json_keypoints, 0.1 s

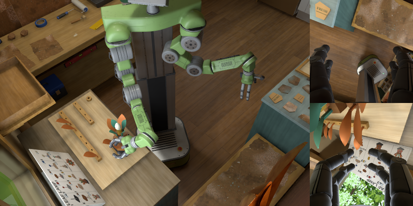R 480 -327 235, -24 -74 -63, 83 18 -53, 30, tips 18 -23 147, 18 23 147, -18 23 146, -18 -23 147. L 237 535 209, 9 18 -98, 77 -64 -5, 126, tips 18 74 147, 18 -74 147, -18 -74 147, -18 74 147. Base. Camera 1203 -167 1540, -60 7 -80, 19 98 -6
{"right": {"points": [509.6, -238.5, 310.6, 459.9, -331.8, 248.6, 501.0, -323.1, 222.4], "thumb": [18.4, -22.7, 146.6], "index": [18.4, 22.9, 146.6], "middle": [-18.4, 22.5, 146.4], "ring": [-18.4, -22.7, 146.6]}, "left": {"points": [226.3, 512.8, 326.4, 292.6, 488.2, 205.0, 180.6, 581.7, 212.8], "thumb": [18.4, 74.0, 146.6], "index": [18.4, -74.1, 146.5], "middle": [-18.4, -74.1, 146.5], "ring": [-18.4, 74.1, 146.5]}, "base": [0.0, 0.0, 0.000]}

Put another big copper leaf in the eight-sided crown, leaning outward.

{"right": {"points": [513.5, -300.4, 313.5, 450.0, -385.3, 252.1, 492.0, -383.3, 225.9], "thumb": [18.4, -22.8, 146.6], "index": [18.4, 23.0, 146.5], "middle": [-18.4, 22.7, 146.3], "ring": [-18.4, -22.9, 146.6]}, "left": {"points": [226.4, 512.3, 326.6, 292.6, 487.8, 205.2, 180.6, 581.2, 213.0]}, "base": [0.1, -0.1, 0.001]}
